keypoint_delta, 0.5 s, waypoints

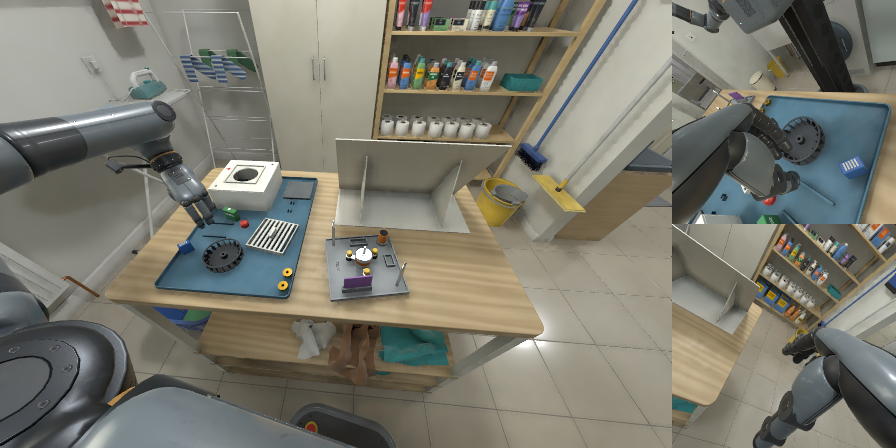R 488 140 133, 0 100 1, 25 -1 97, 96, tips 17 -13 122, 29 106 123, 6 107 125, -18 107 121. L -361 411 428, 1 100 1, -78 0 63, 26, tips 17 -26 124, 25 -68 125, 6 -68 125, -13 -41 67. Base. Head 15 45. Camera 512, 0 71 70, 100 0 0

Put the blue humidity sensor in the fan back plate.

R500500500t500500500i500500500m500500500r500500500 L438505469506501500491501498t500500500i500500500m500500500r500500500 B500500500
